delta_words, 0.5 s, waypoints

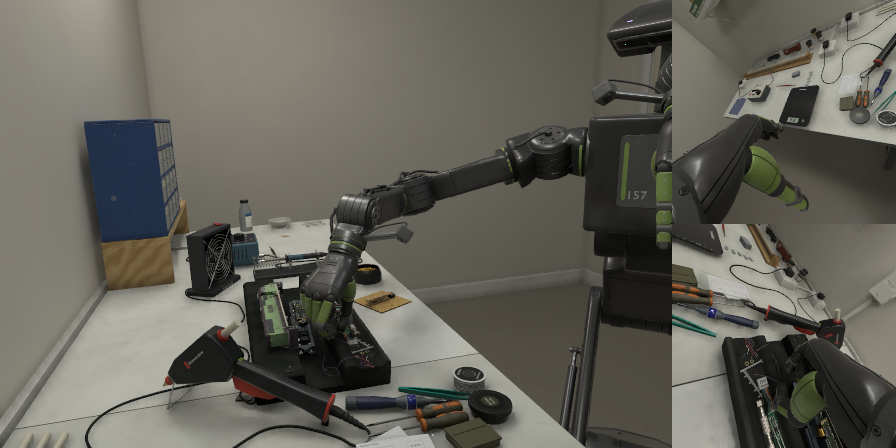R -18 360 754, -3 100 -5, -54 -6 -84, 4, tips 18 33 107, 18 60 107, 6 44 74, -10 40 66, -21 39 59. L 404 153 582, 0 100 0, 53 0 85, 96, tips 15 12 123, 21 -106 124, 4 -106 125, -13 -107 122, -28 -104 102. Camera 1167, -1 22 98, 100 5 0

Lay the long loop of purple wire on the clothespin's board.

R left 1 down 14 tipaway 0 open 1t500500500i500500500m500500499r500500500l499500500 L right 0
